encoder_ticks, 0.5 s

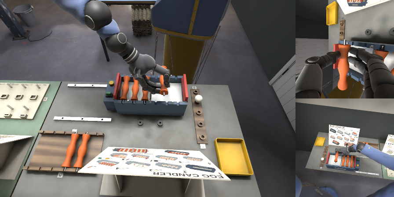R joints 106 46 -111 128 -36 12 -109, 588 14 1020, -7 65 -76, 23 -73 -65, 19, tips 0 -22 176, 15 21 178, -15 19 178. Torso joints 692. Base. Camera 1013 112 1570, -52 -20 -83, -34 94 -2
3251,2566,785,3499,1640,2188,810,19,0,-22,176,15,21,178,-15,19,178,692,0,0,2048

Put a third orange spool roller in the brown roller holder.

3359,2570,718,3436,1466,2218,727,5,0,4,164,15,-1,169,-15,-2,169,692,0,0,2048
